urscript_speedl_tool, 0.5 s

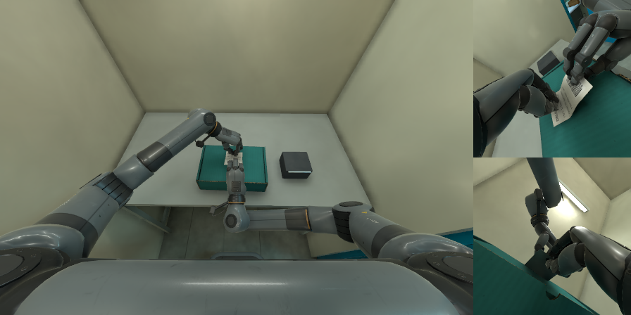R -15 549 359, 2 38 93, 0 -93 38, 0, tips 17 41 122, 24 53 124, 6 52 124, -14 43 56. L -12 569 434, 12 99 0, -99 12 3, 0, tips 16 -41 123, 24 -52 125, 6 -51 124, -13 -41 61. Base. Head 0 54. Camera 678, 0 81 58, 100 0 0

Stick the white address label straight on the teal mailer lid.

speedl(in_tool([0.000, 0.000, 0.000, 0.00, 0.00, 0.00]), a=5) # right
rq_move(255) # right
set_thumb([0.000, 0.000, 0.000]) # right
set_index([0.000, 0.000, 0.000]) # right
set_middle([0.000, 0.000, 0.000]) # right
set_ring([0.000, 0.000, 0.000]) # right
speedl(in_tool([0.000, 0.001, 0.003, 0.00, 0.00, 0.00]), a=5) # left
rq_move(255) # left
set_thumb([0.000, 0.000, 0.000]) # left
set_index([0.000, 0.000, 0.000]) # left
set_middle([0.000, 0.000, 0.000]) # left
set_ring([0.000, 0.000, 0.000]) # left
set_base([0.000, 0.000, 0.000])
set_head([0.00, 0.00])
